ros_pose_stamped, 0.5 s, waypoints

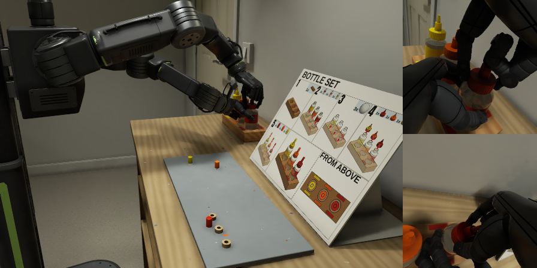R 659 -159 120, 0 0 -100, 58 -82 0, 16, tips 14 18 105, 15 57 106, 5 37 53, -9 36 47, -18 35 43. L 658 -156 79, 73 -38 -57, -46 -89 0, 38, tips 13 -14 104, 21 -64 105, 6 -65 105, -8 -36 47, -18 -35 42. Base. Camera 3 -1088 406, 42 85 -33, 89 -45 0
right_pose: {position: {x: 0.6595, y: -0.1586, z: 0.1198}, orientation: {x: -0.953, y: -0.302, z: -0.002, w: 0.002}}
right_gripper: {position: 0.0163}
right_thumb: {thumb_x: 0.0137, thumb_y: 0.0183, thumb_z: 0.1045}
right_index: {index_x: 0.0145, index_y: 0.0570, index_z: 0.1056}
right_middle: {middle_x: 0.0054, middle_y: 0.0374, middle_z: 0.0530}
right_ring: {ring_x: -0.0085, ring_y: 0.0356, ring_z: 0.0472}
right_little: {little_x: -0.0184, little_y: 0.0354, little_z: 0.0428}
left_pose: {position: {x: 0.6581, y: -0.1563, z: 0.0794}, orientation: {x: 0.861, y: -0.210, z: 0.451, w: 0.109}}
left_gripper: {position: 0.0379}
left_thumb: {thumb_x: 0.0132, thumb_y: -0.0143, thumb_z: 0.1043}
left_index: {index_x: 0.0208, index_y: -0.0642, index_z: 0.1054}
left_middle: {middle_x: 0.0059, middle_y: -0.0654, middle_z: 0.1054}
left_ring: {ring_x: -0.0082, ring_y: -0.0359, ring_z: 0.0469}
left_little: {little_x: -0.0185, little_y: -0.0351, little_z: 0.0424}
base: {forward: 0.0000, left: 0.0000, turn_left: 0.000}

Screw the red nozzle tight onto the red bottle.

right_pose: {position: {x: 0.6605, y: -0.1576, z: 0.1199}, orientation: {x: -0.951, y: -0.308, z: -0.002, w: 0.003}}
right_gripper: {position: 0.0160}
right_thumb: {thumb_x: 0.0140, thumb_y: 0.0174, thumb_z: 0.1045}
right_index: {index_x: 0.0142, index_y: 0.0578, index_z: 0.1058}
right_middle: {middle_x: 0.0055, middle_y: 0.0370, middle_z: 0.0532}
right_ring: {ring_x: -0.0086, ring_y: 0.0358, ring_z: 0.0471}
right_little: {little_x: -0.0179, little_y: 0.0351, little_z: 0.0430}
left_pose: {position: {x: 0.6580, y: -0.1571, z: 0.0773}, orientation: {x: 0.861, y: -0.210, z: 0.450, w: 0.109}}
left_gripper: {position: 0.0235}
left_thumb: {thumb_x: 0.0163, thumb_y: -0.0537, thumb_z: 0.0883}
left_index: {index_x: 0.0174, index_y: -0.0419, index_z: 0.0986}
left_middle: {middle_x: 0.0050, middle_y: -0.0432, middle_z: 0.0982}
left_ring: {ring_x: -0.0082, ring_y: -0.0360, ring_z: 0.0469}
left_little: {little_x: -0.0182, little_y: -0.0352, little_z: 0.0424}
